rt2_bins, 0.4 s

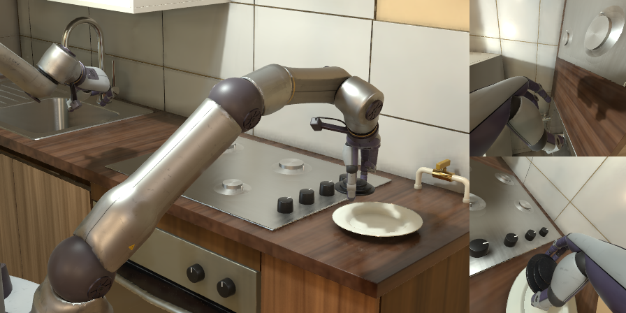R 658 -342 73, 1 1 -100, 92 40 1, 80, tips 16 4 137, 27 101 138, 5 100 138, -11 28 71. L 554 411 152, 25 69 -67, -96 24 -11, 42, tips 16 -7 137, 26 -94 138, 6 -36 98, -11 -31 88. Camera -714 -1162 654, 73 61 -31, 65 -76 0

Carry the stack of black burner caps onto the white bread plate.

0 131 86 110 128 128 128 98 128 128 128 128 128 128 128 128 128 128 128 128 128 128 128 128 128 128 155 128 128 128 128 128 128 128 128 128 128 128 128
